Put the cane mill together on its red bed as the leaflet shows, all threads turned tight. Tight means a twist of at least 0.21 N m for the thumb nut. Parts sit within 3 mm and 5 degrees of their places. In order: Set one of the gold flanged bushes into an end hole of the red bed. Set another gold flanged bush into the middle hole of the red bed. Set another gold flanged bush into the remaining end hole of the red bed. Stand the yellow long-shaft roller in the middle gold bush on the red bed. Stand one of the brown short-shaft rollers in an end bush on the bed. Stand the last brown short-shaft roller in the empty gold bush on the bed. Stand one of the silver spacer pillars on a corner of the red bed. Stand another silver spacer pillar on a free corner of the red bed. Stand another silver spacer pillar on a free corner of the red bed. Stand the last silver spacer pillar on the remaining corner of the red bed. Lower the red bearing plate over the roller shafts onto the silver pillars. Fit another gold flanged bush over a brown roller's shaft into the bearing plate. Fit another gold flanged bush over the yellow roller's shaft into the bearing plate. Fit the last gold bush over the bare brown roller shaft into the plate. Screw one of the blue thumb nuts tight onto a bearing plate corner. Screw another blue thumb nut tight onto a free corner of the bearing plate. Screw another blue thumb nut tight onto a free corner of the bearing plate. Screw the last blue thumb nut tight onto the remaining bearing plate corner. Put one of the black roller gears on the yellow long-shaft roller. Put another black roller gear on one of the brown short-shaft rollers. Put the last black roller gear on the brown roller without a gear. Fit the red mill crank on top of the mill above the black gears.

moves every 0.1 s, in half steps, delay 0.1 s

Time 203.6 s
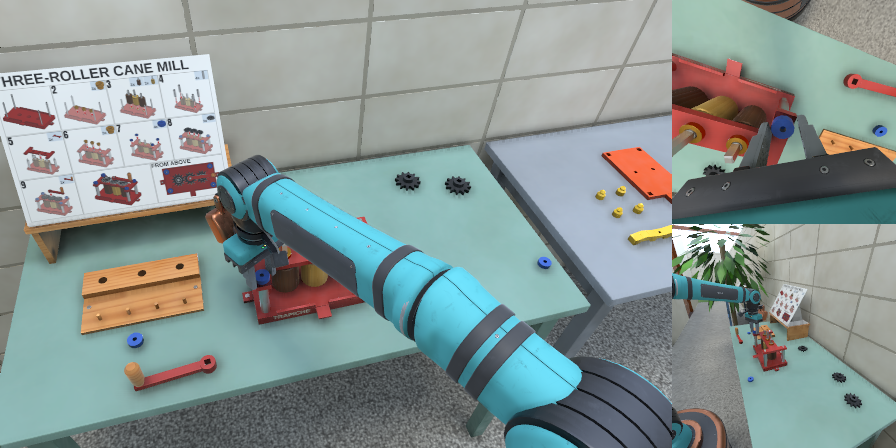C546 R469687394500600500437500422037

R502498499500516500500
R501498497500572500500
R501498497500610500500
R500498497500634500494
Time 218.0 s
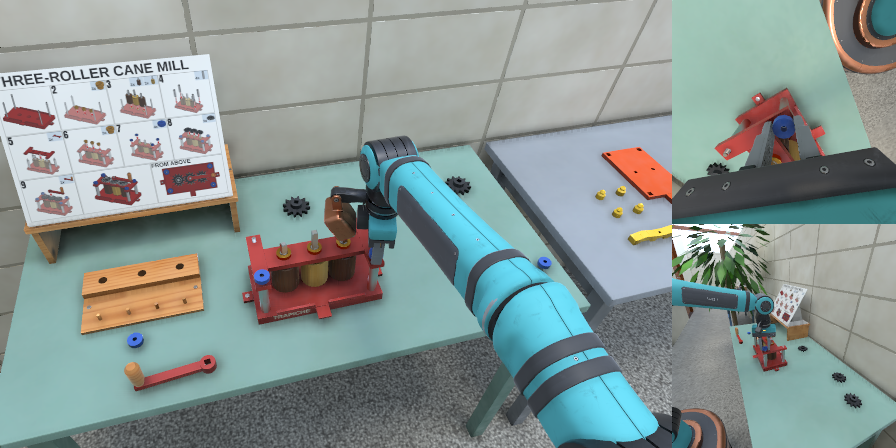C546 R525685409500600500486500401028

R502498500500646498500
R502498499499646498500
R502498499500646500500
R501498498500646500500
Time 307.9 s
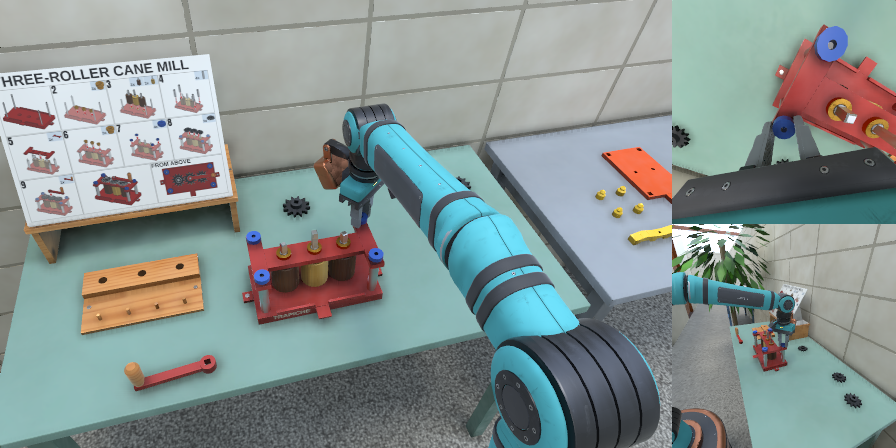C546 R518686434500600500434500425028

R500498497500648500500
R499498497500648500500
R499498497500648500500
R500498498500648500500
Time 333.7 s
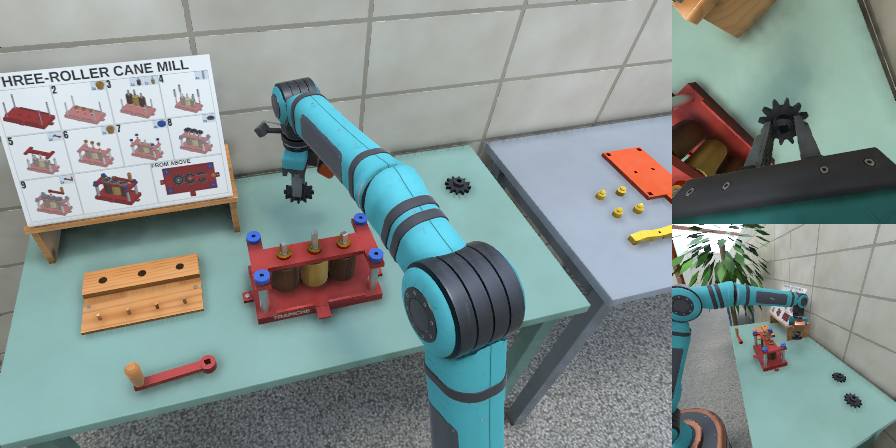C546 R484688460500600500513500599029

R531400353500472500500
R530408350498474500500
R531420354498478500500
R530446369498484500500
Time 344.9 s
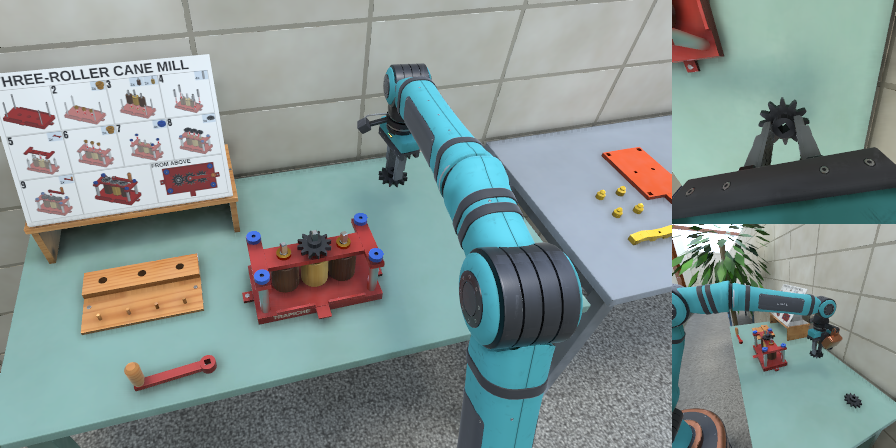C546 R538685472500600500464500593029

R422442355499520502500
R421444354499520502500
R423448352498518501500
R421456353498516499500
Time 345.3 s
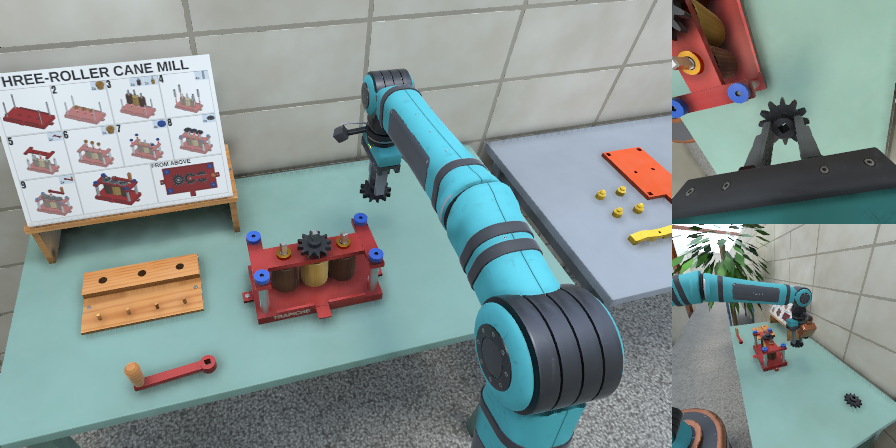C546 R525676448500600501475499597029

R427468364498512500500
R435484380500508500500
R452504409
R466520439
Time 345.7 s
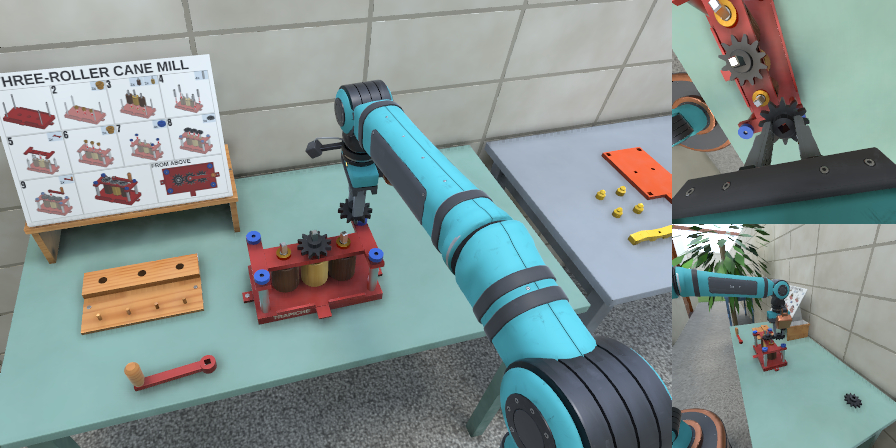C546 R513671426500600500482500598029

R481520468
hold
hold
R501496496500502500500
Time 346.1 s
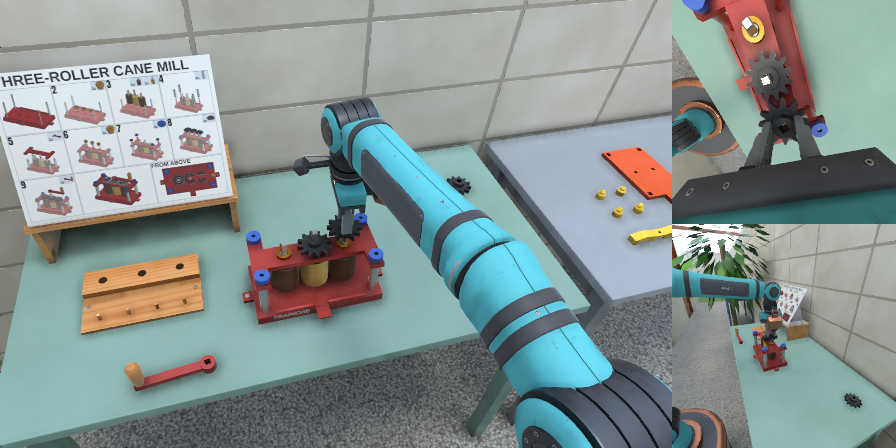C546 R508674419500600500483500599029

hold
hold
hold
R502498498
R502502498
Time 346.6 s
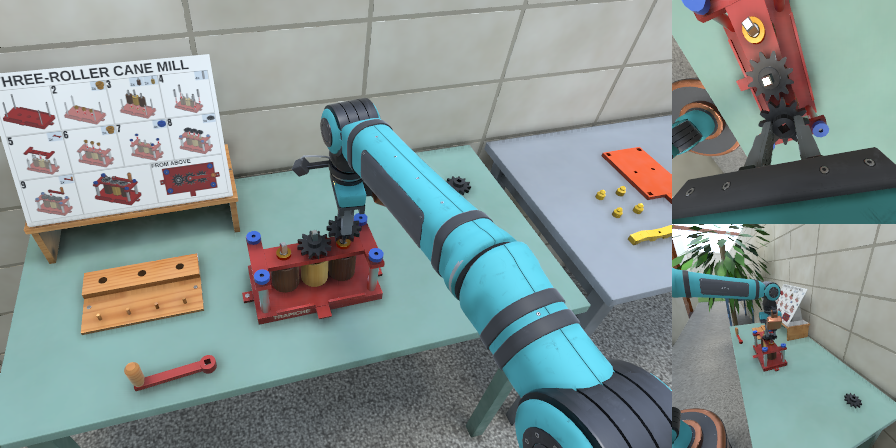C546 R508674418500600500484500599029

R502506498
R500510498
R500510498
R500510498
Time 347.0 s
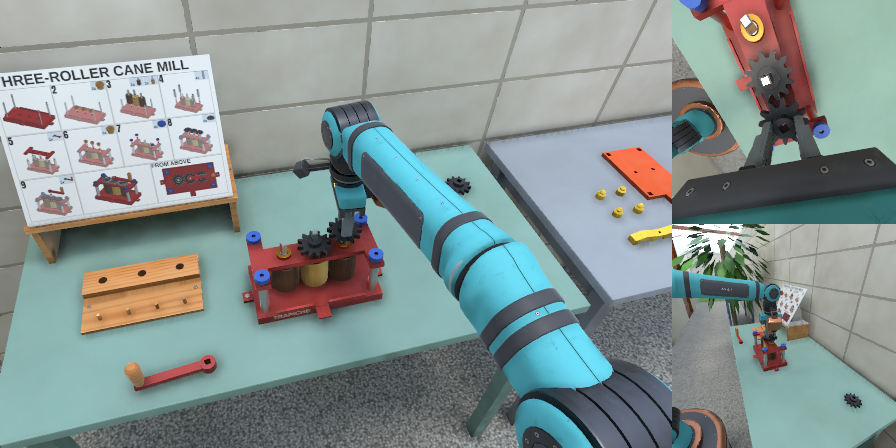C546 R509676419500600500484500599029

R500510498
R500510498
R500512498
R500512498
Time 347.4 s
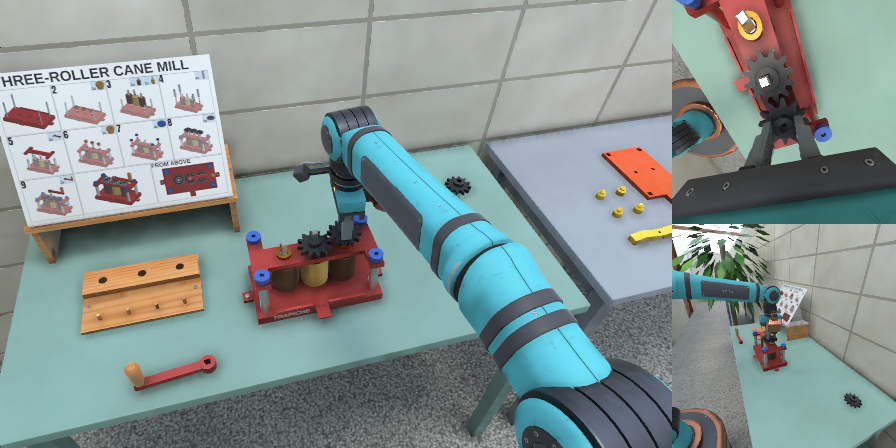C546 R509678419500600500484500599029

R500512498
R500510498
R500510498
R500510498
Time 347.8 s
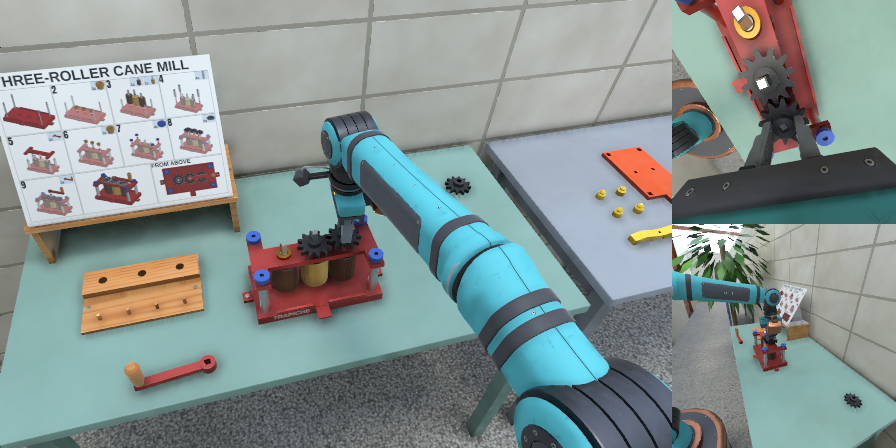C546 R509680419500600500484500599029

R500508498
hold
hold
hold
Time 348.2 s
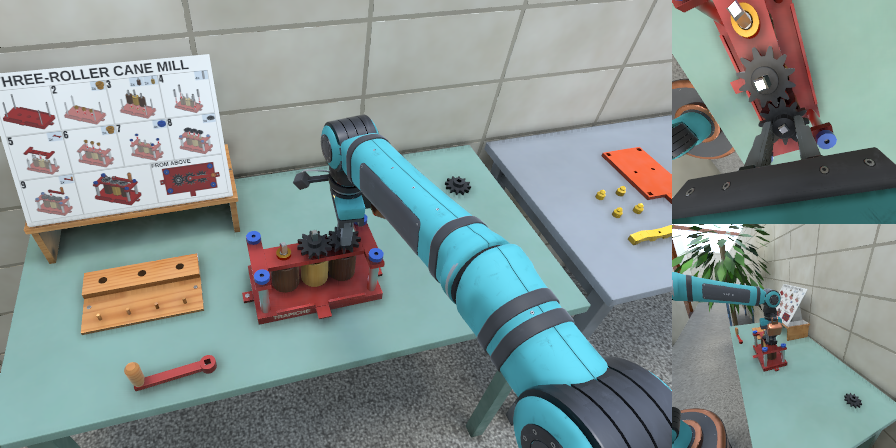C546 R509682419500600500484500599029

R500498498500500500512
hold
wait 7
R503500496
hold
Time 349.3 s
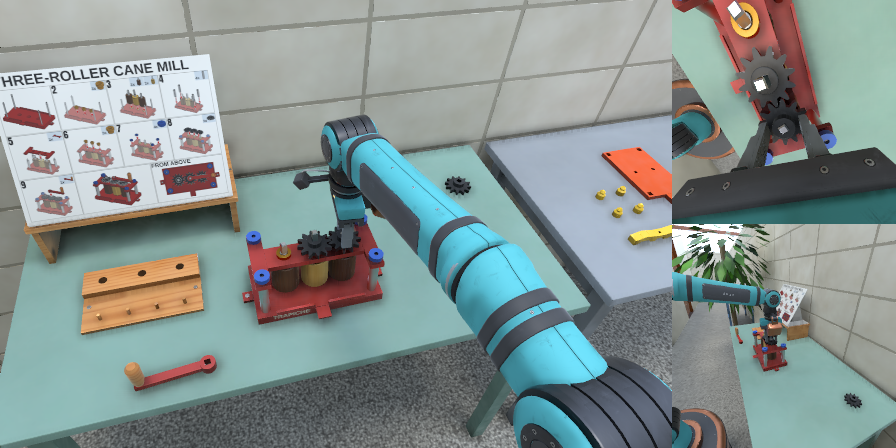C546 R509682419500600500484500599041

hold
R500498498
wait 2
R500472498
R504450501
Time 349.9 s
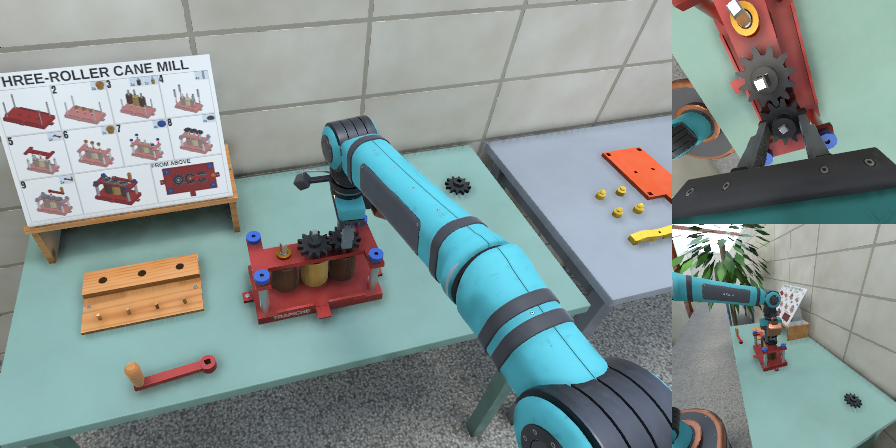C546 R509682419500600500484500599041

R519440517
R542450539500498500506
R571472573500496500500
R597492597500494500500
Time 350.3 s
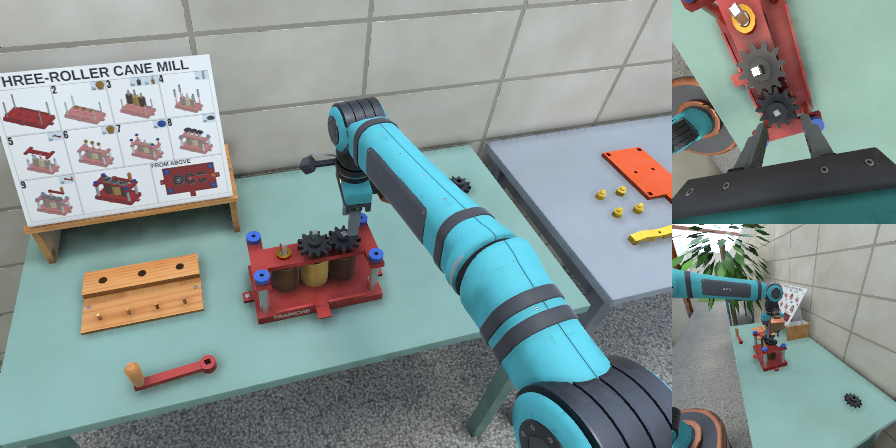C546 R513674422500600500483500599047

R614510615500494500500
R622522622500492500500
R625530622500492500500
R626534622502490500500
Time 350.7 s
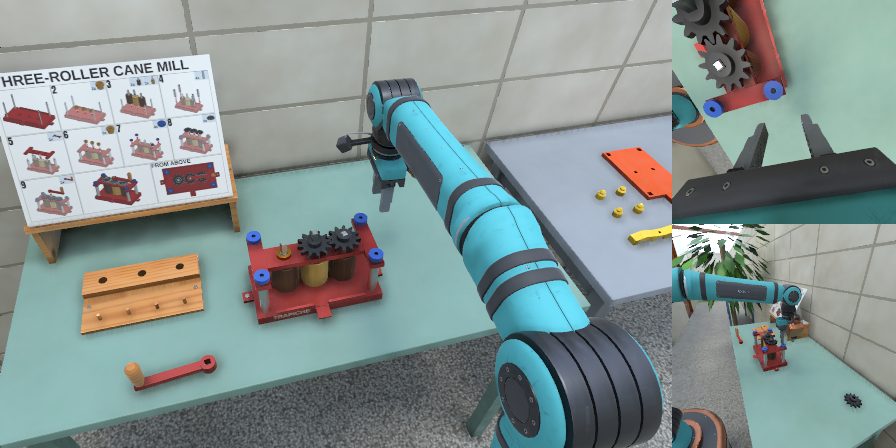C546 R530676441500600499479500598047

R625536621502490498500
R624536621502490499500
R624536623500490498500
R623538623501490498500
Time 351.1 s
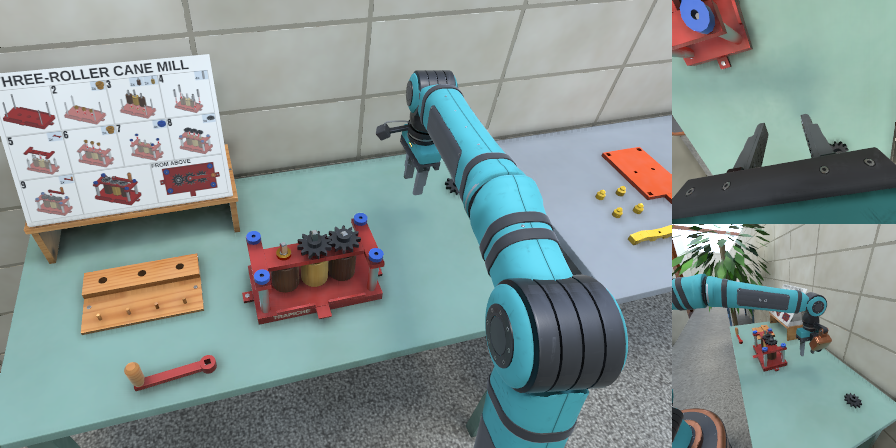C546 R553683464499600499473500596047

R623542624501490498500
R621546621502492499500
R618554618503492499500
R611562612503494499500
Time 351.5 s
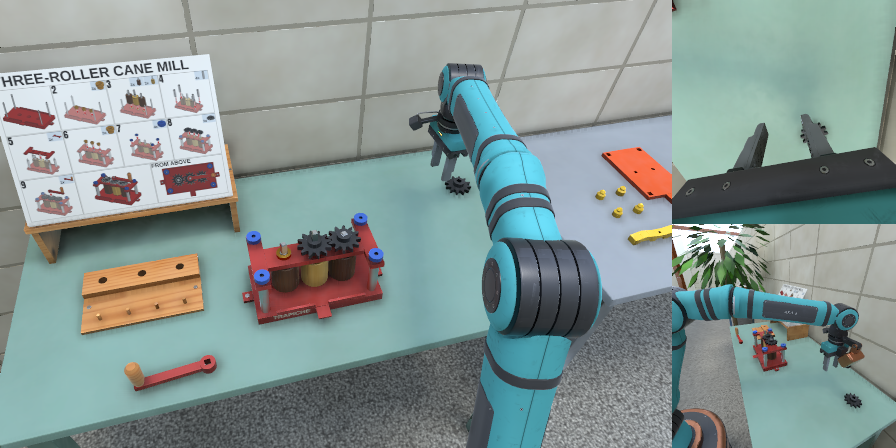C546 R571689481500600499469501595047

R597574596503494499500
R579580578
R554580551
R532572531500498500500
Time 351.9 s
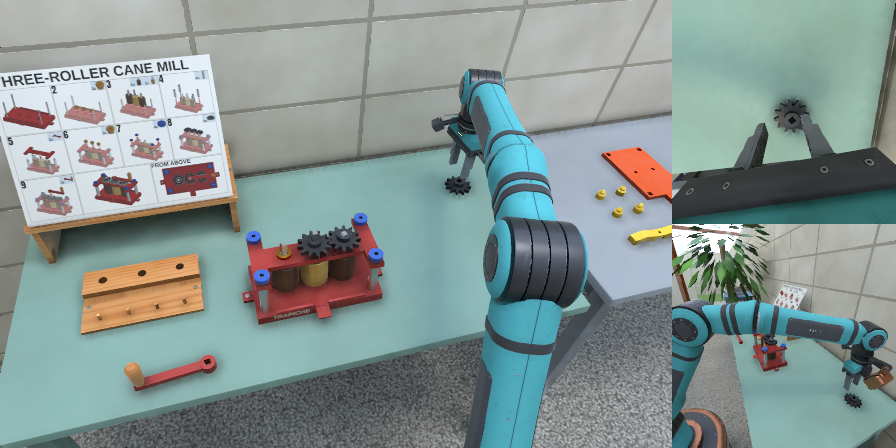C546 R586701497500600500466500594047

R514550514
hold
hold
R501498498
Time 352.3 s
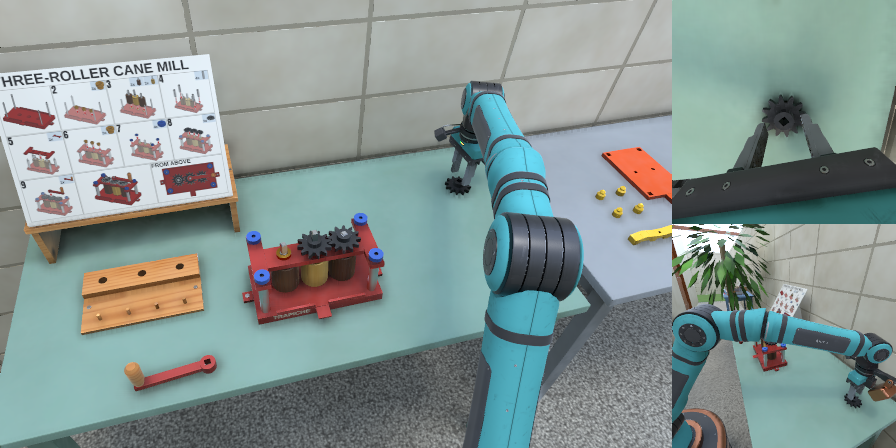C546 R589709500499600499465500594047

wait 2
R501510498
R501522498
R501528496
R501524496
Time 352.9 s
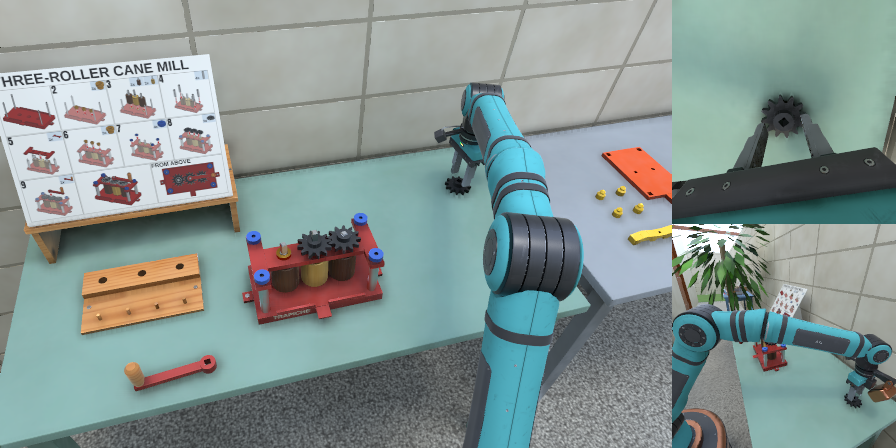C546 R589711500500600500465500594047

R501514496
R499506497
hold
R499498497501500498460
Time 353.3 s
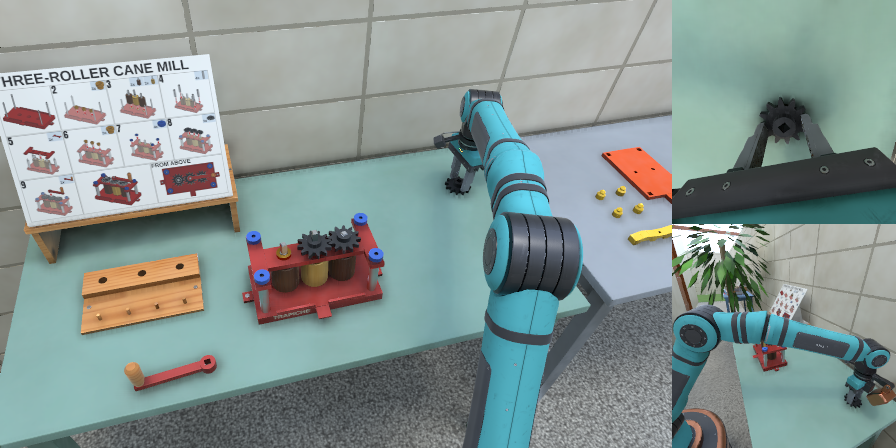C546 R589715500500600500465500594047

R501496498501500498460
R501496498501500498460
R501496498502500501471
hold
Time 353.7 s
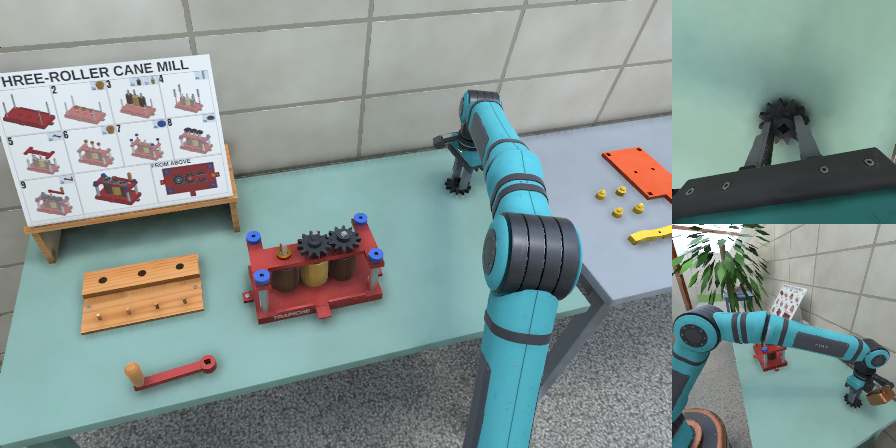C546 R589715500500600500465500594029

hold
R499496497500500500500
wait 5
R499494497
hold
hold
R498470495
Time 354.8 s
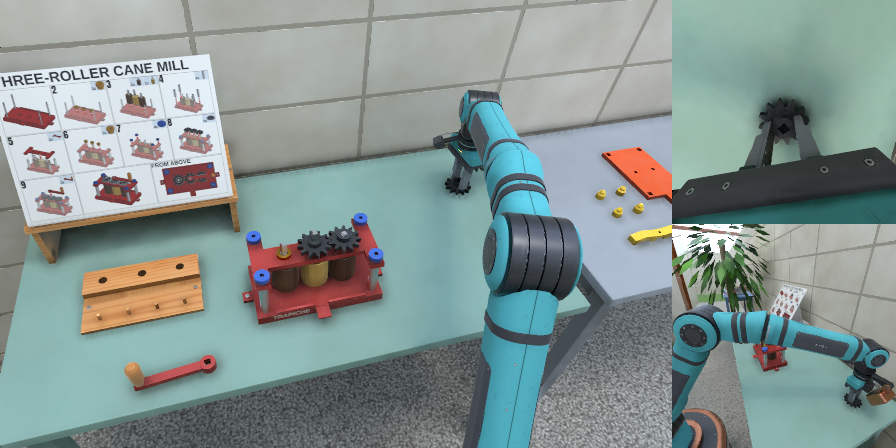C546 R589715500500600500465500594029

R493444491500502500500
R479418482
R464406470500504500500
R445404452500504500500
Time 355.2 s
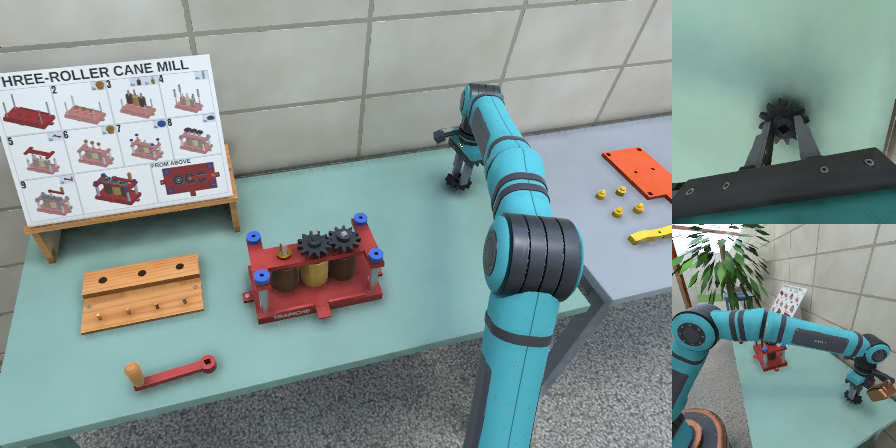C546 R588709499500600500466500594029

R427408438500506500500
R406416423500506500500
R391424410500506500500
R383434402500508500500
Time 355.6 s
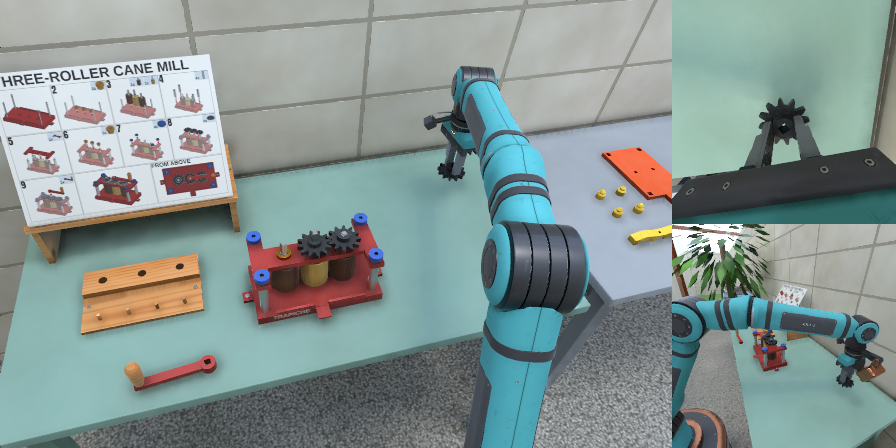C546 R577694491500600500469500595029

R377442398500508500500
R375448396499510502500
R373452394499510502500
R372454393499510502500
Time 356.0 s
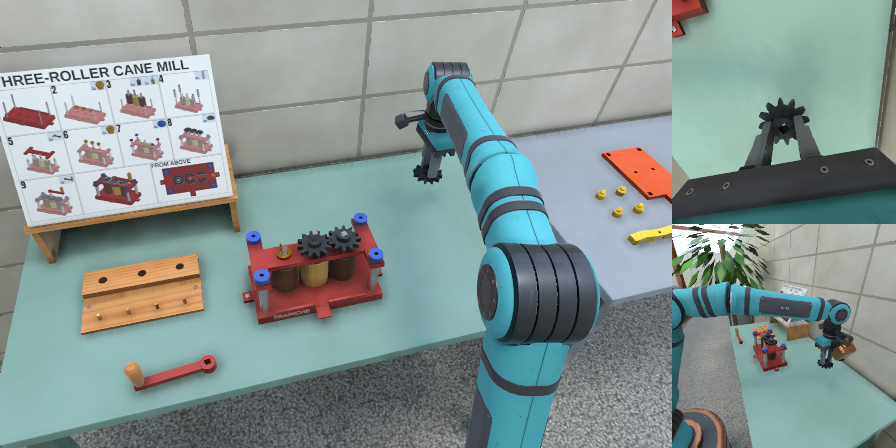C546 R558685475501600500473500596029

R373456394500512500500
R372456394500512500500
R373456394500512500500
R371456393500510502500
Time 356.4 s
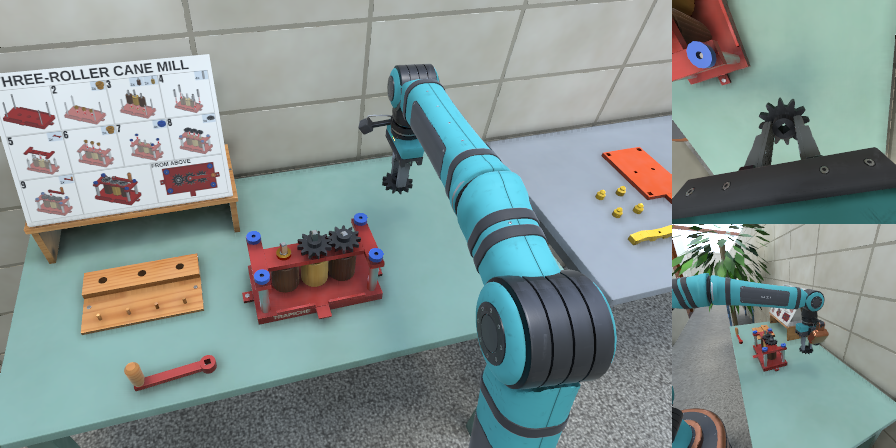C546 R537678458501600500479500598029

R372456393500510502500
R373458394500510502500
R372458394500510502500
R370460394500508500500
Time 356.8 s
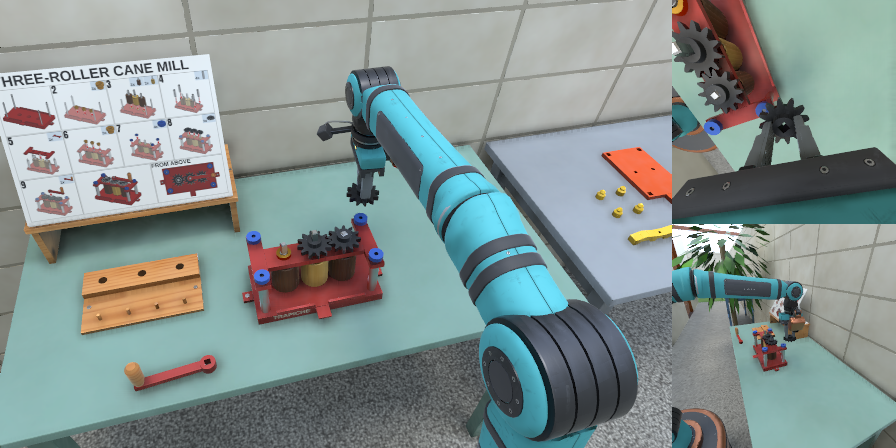C546 R516672441500600501485499599029

R371466394498508500500
R374476396
R380490402498506502500
R396508415500504502500
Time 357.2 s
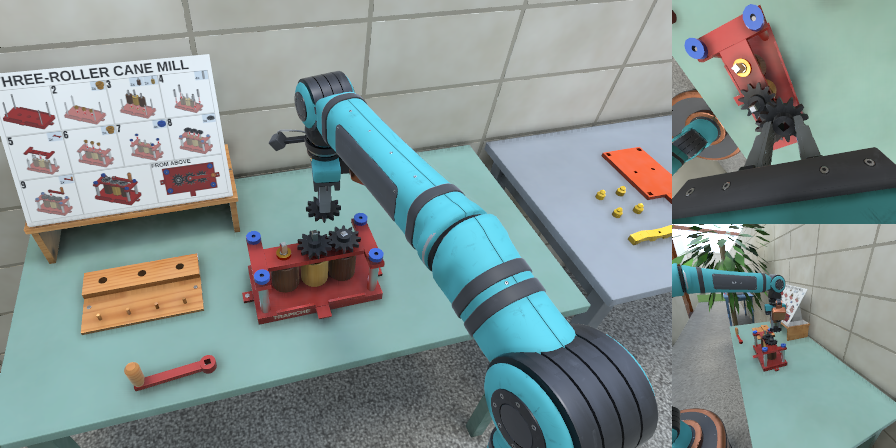C546 R496666424501600500490500599029

R416524430500504502500
R444540453
R466544471
R485534487
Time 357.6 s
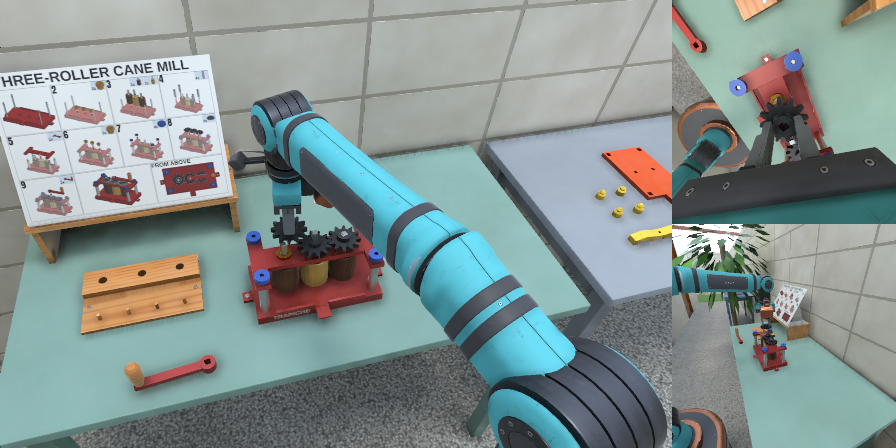C546 R481669412500600500492500600029

hold
hold
R500498498
hold
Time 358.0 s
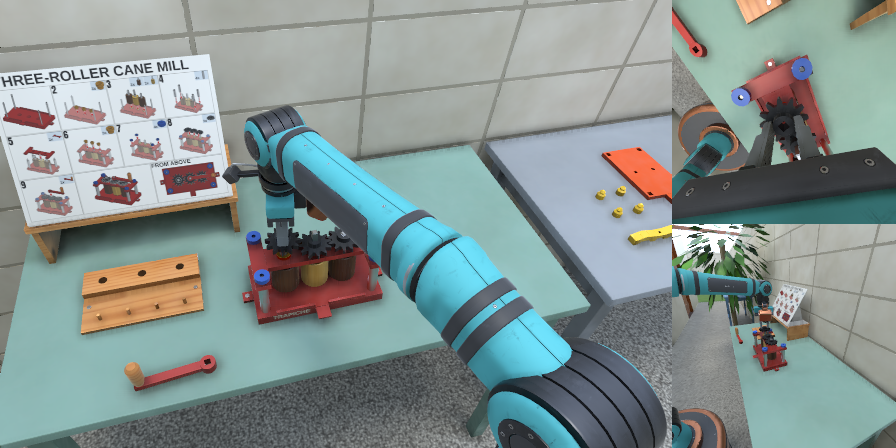C546 R479674410500600500492500600029

hold
hold
hold
R502498500
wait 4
R502498498500502500500
R502502498500508500500
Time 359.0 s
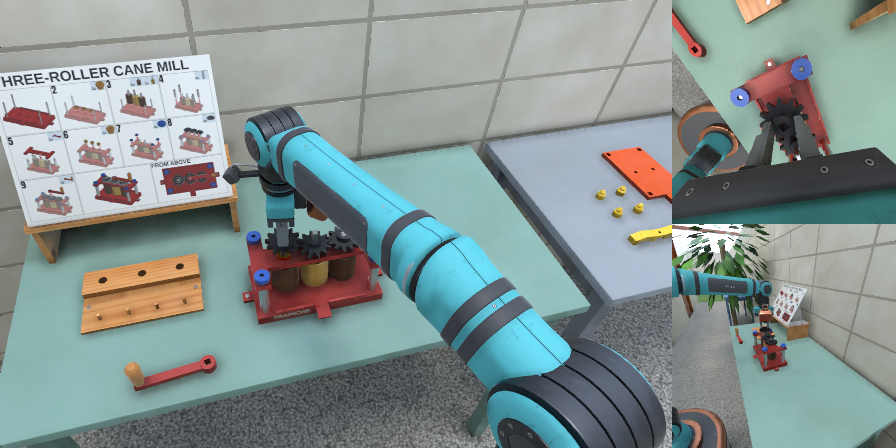C546 R479674410500600500492500600029

R502506498500510500500
R500508498
R500510498
R500512498
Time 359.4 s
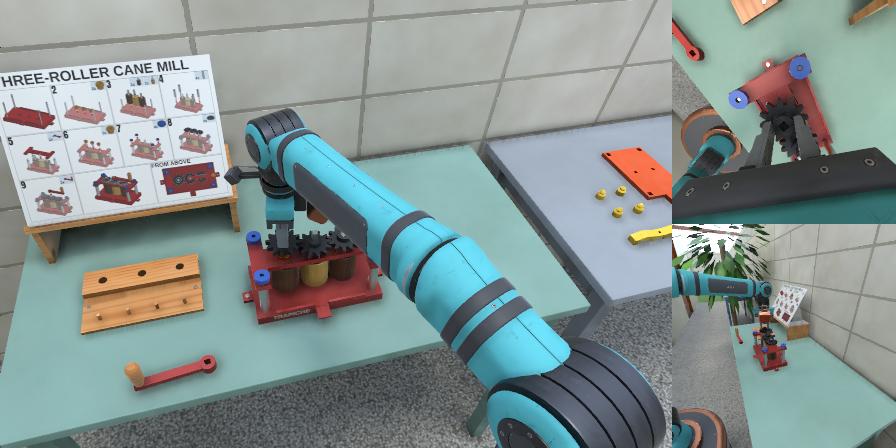C546 R479676410500600500496500600029

R502512498
R502512498
R502510498
R500510498
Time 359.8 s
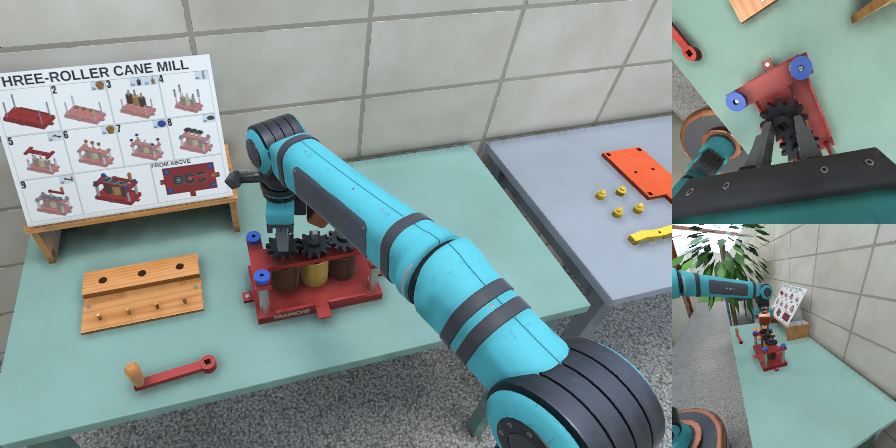C546 R479678410500600500497500600029

R500510498
R500510498
R502508498
R502504498
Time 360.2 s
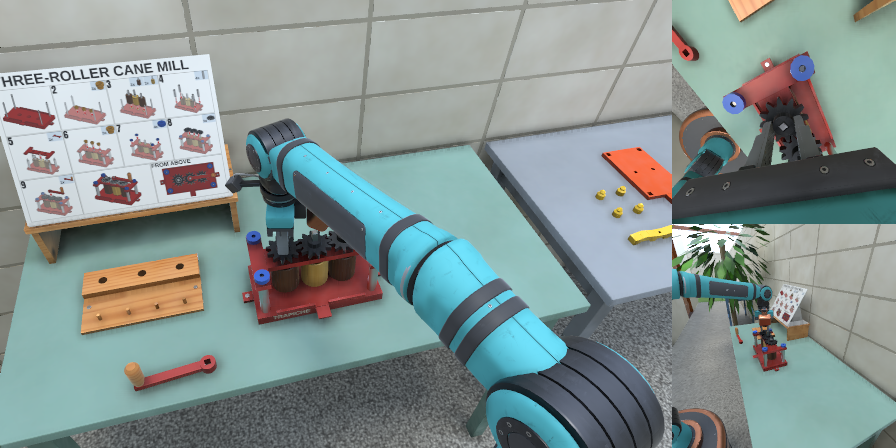C546 R479681410500600500497500600029

hold
hold
R500500498500500500512
hold
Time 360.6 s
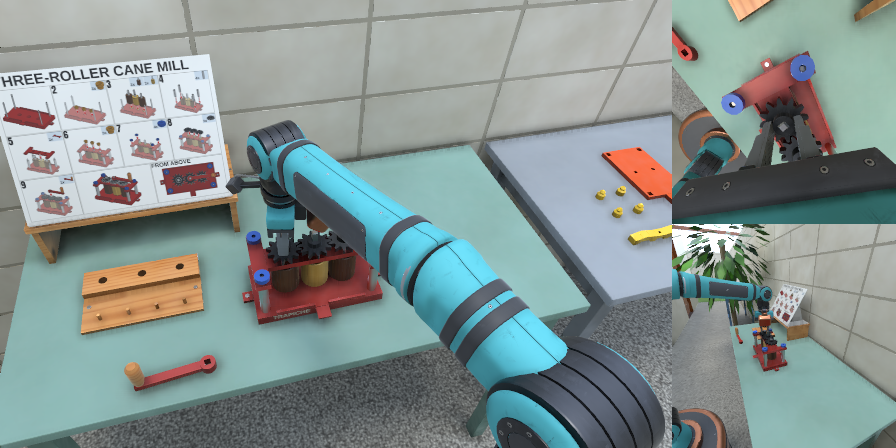C546 R479681410500600500497500600029

hold
hold
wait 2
R500476496
R496454492
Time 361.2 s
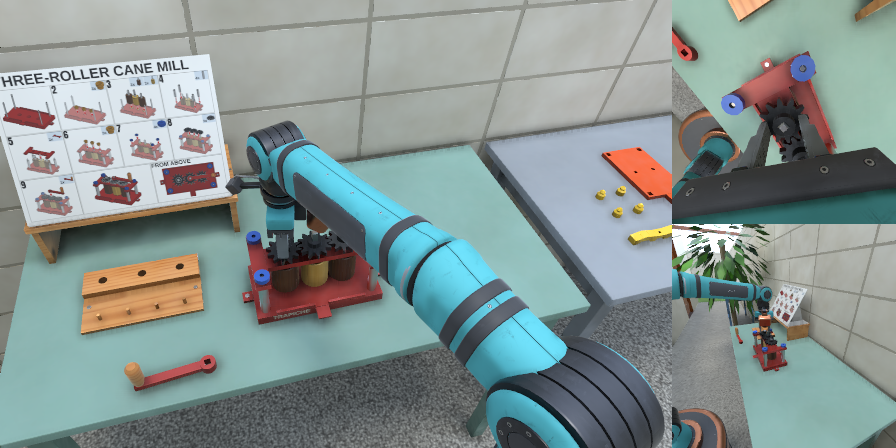C546 R479681410500600500497500600041

R481446473500496500500
R462456453500494500495
R435484422500488500500
R415508398500484500500
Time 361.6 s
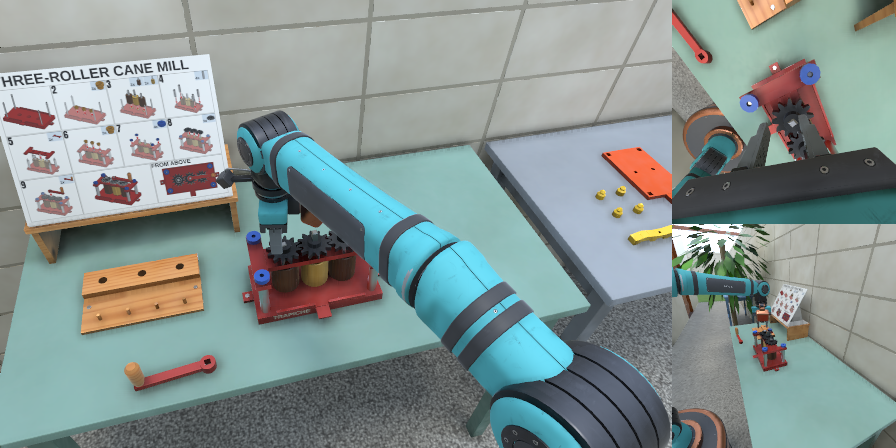C546 R475674406500600500495500600035

R401530381500480500500
R398546377500478500500
R398556377500476502500
R401566378500474502500
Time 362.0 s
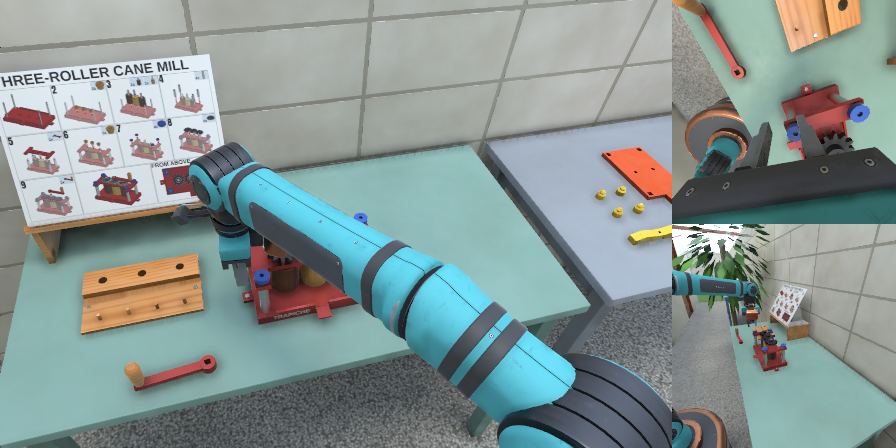C546 R459679388501600500484500599036

R407576385500476502500
R414586397500478502500
R429598415498482501500
R444602434498486501500
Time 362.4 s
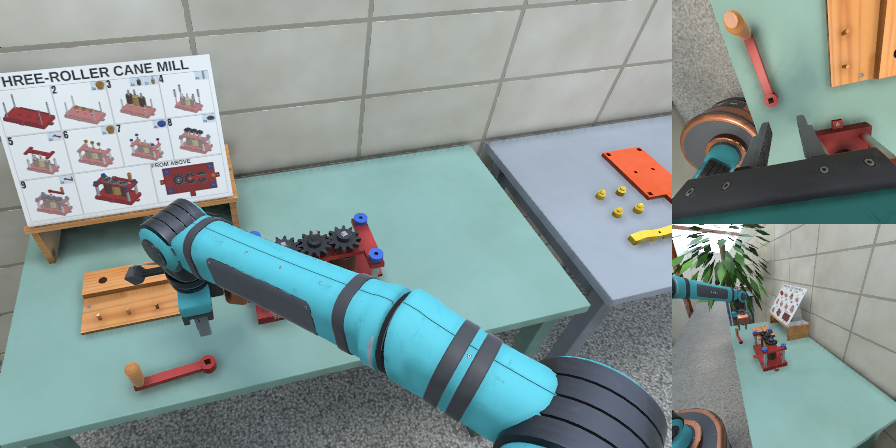C546 R444692370500600501471499596036

R464596455
R482582473500496500500
R492552487
R499526496
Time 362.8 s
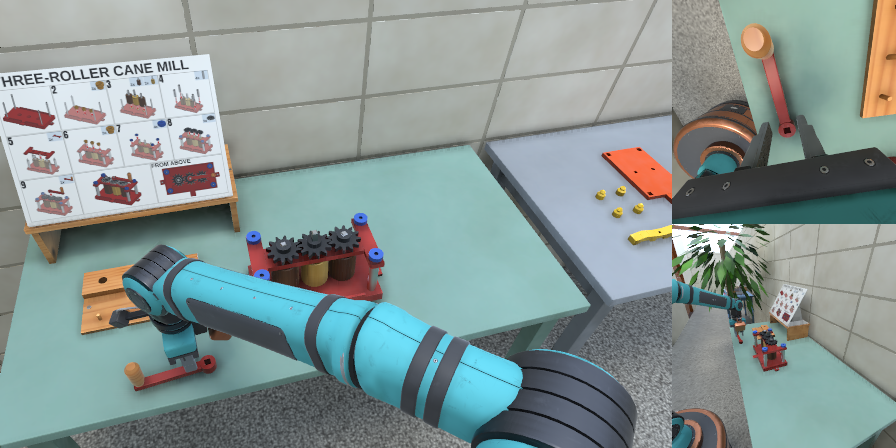C546 R438708362501600500466500594036

hold
hold
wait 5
R504498501
hold
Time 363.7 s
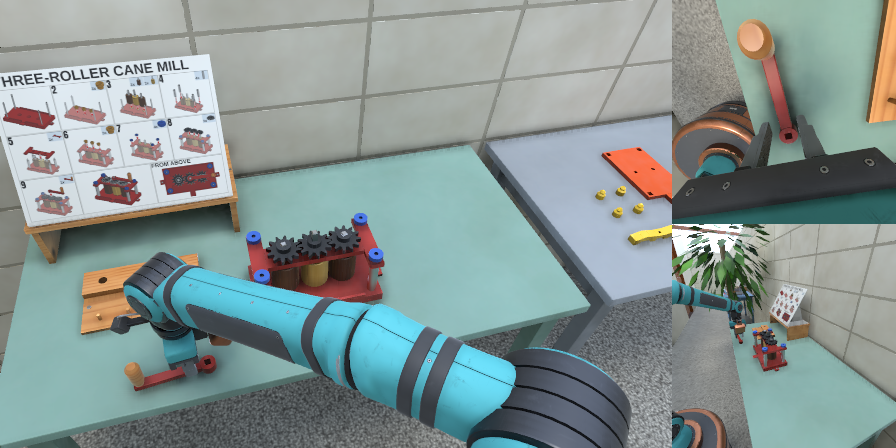C546 R438709362500600500466500594036

hold
hold
R501508498499498502500
R501520498
R501532498
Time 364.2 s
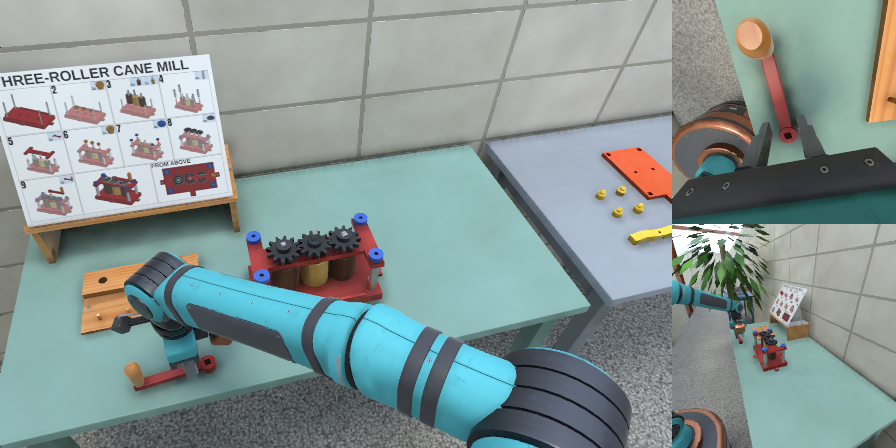C546 R438710362500600500466500594036

R502534501
R502530501
R502520501
R503512499
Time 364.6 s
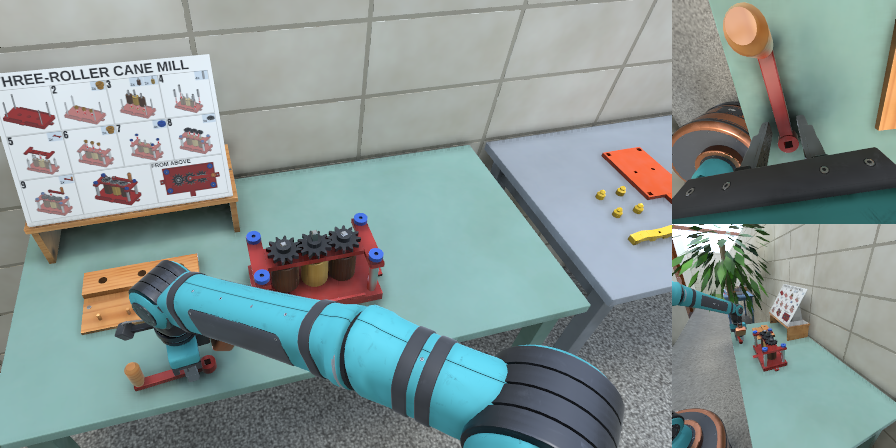C546 R438715362500600500465500594036

hold
R503500499
R502496501500500500464
hold
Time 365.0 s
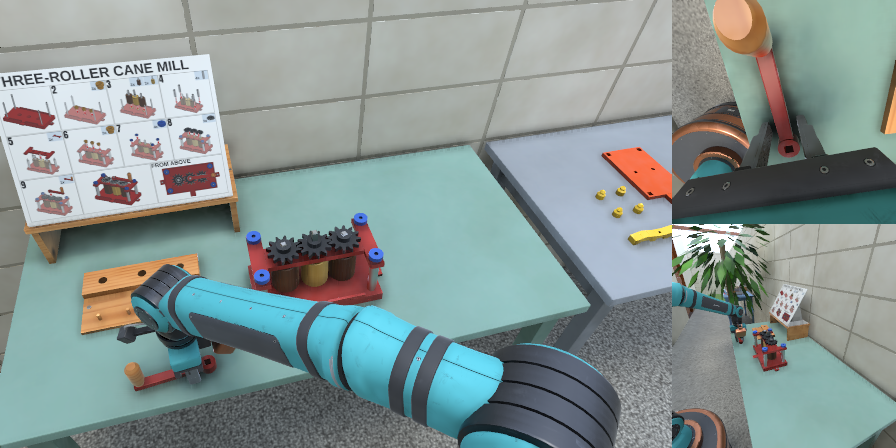C546 R438717362500600500465500594036

hold
R501498498
hold
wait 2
R504470501500490500500
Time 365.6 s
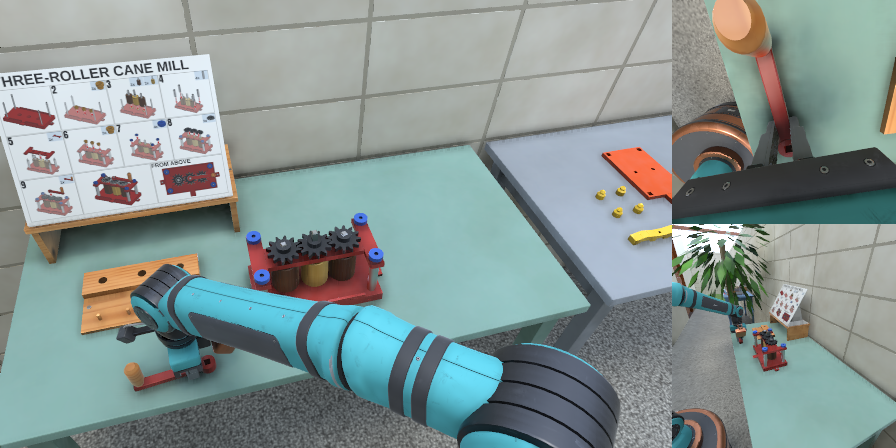C546 R438717362500600500465500594017

R507440505500478500500
R518404513500456500500
R530386521500436500500
R542384532500420500500
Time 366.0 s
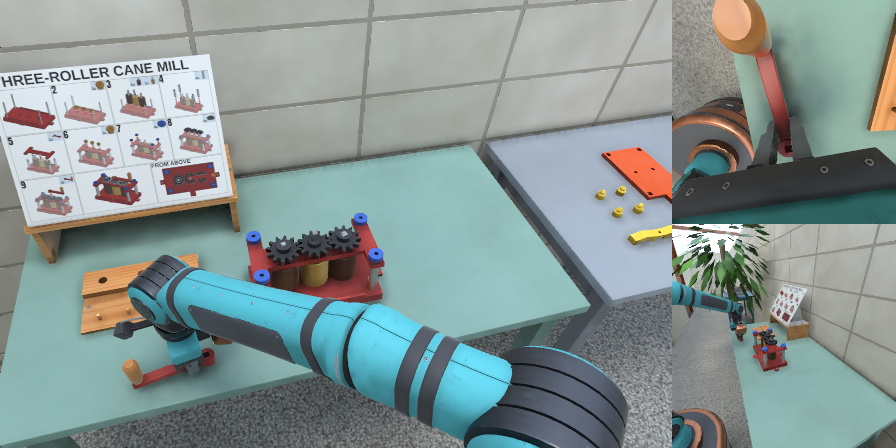C546 R438710363500600500456500590017

R550394541500410500500
R558410546500404500500
R560420551500400500500
R562432551500398500500
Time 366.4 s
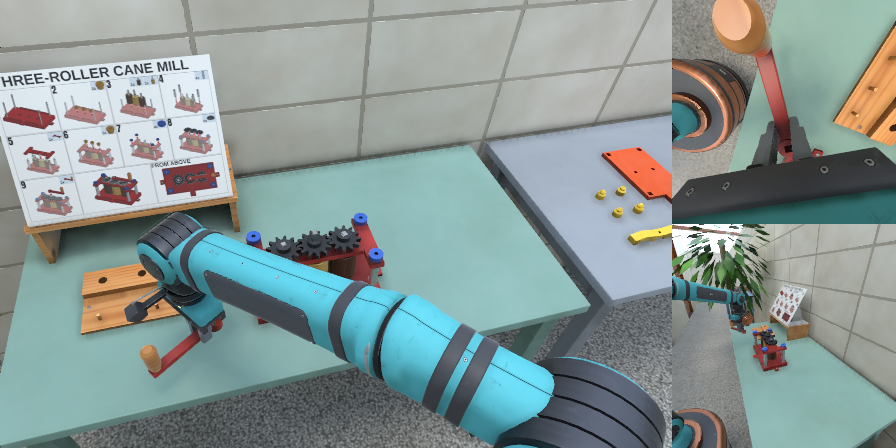C546 R446692369500600500419500559017

R564440552501398502500
R565446553500398500500
R568452554500398500500
R567456555500398500500
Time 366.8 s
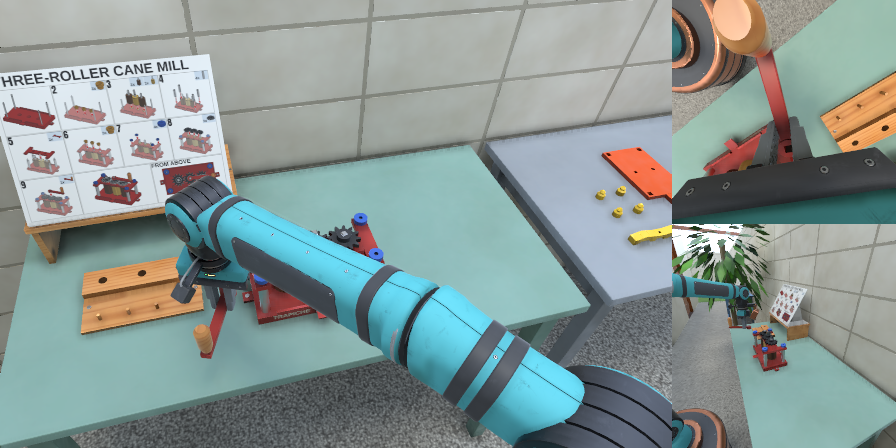C546 R456682378500600500400500505017

R567460555500398500500
R569462556500398500500
R570462556500396500500
R572464559500396500500
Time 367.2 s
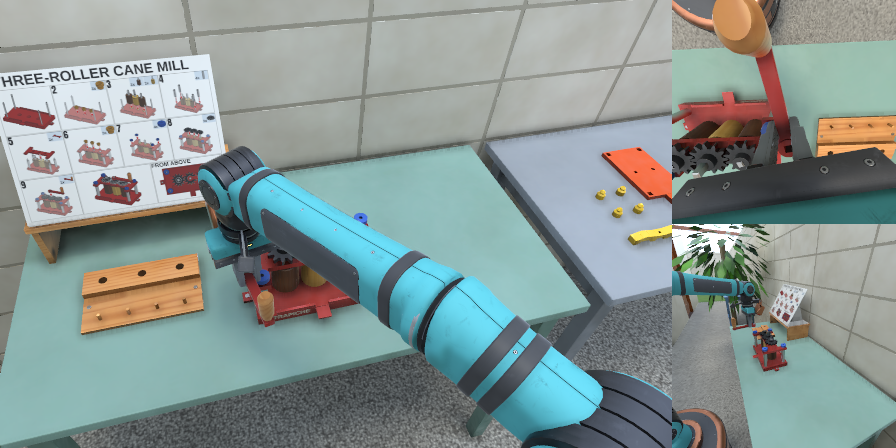C546 R466676387500600500414500449017

R575462560500396500500
R578462564500398500500
R583464569502398499500
R589468574502400499500
